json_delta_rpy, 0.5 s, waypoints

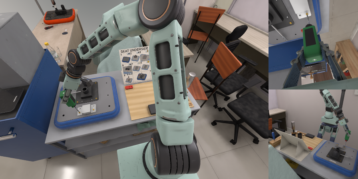R 426 405 266, 0 57 -82, -100 -1 -1, 41. Base. Camera -6 118 774, 61 -14 -78, -23 -97 0

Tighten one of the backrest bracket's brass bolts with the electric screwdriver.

{"arm": {"position": {"x": -0.2, "y": -0.1, "z": -7.7}, "grip": 0.23}, "base": {"forward": 0.0, "left": -0.2, "turn_left": 0.0}}
